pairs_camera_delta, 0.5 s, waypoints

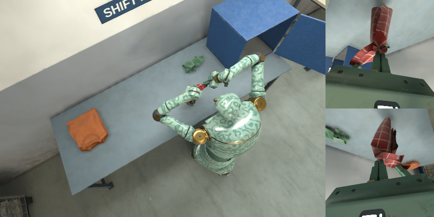R 319 -191 1342, -49 12 86, -15 96 -22, 2. L 231 -140 1345, 14 -21 97, -93 -35 6, 2. Base. Camera 1547, -11 -38 -92

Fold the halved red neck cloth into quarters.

R: position x=+6 y=+14 z=-2 rotation rx=-1.0 ry=+0.5 rz=-0.1 grip=-2 | L: position x=+10 y=+17 z=+11 rotation rx=-1.5 ry=+0.7 rz=-0.2 grip=-2 | base forward=+0 left=+0 turn_left=+0.0
